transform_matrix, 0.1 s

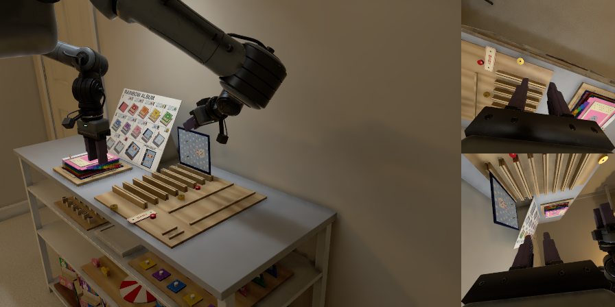R 496 -203 246, 37 78 -50, -91 42 0, 23. L 345 46 163, 0 1 -100, 26 97 1, 39. Base. Camera -513 -707 555, 88 33 -34, 34 -94 -1
right matrix: -0.213 -0.906 0.366 0.496 -0.456 0.424 0.783 -0.203 -0.864 0.000 -0.503 0.246; gripper: 0.023
left matrix: -0.965 0.262 0.000 0.345 0.262 0.965 0.005 0.046 0.001 0.005 -1.000 0.163; gripper: 0.039
base: 0.000 0.000 0.000

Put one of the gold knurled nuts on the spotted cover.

right matrix: -0.213 -0.906 0.366 0.504 -0.456 0.423 0.783 -0.207 -0.864 0.000 -0.503 0.240
left matrix: -0.963 0.271 0.001 0.342 0.271 0.963 0.005 0.039 0.001 0.005 -1.000 0.155
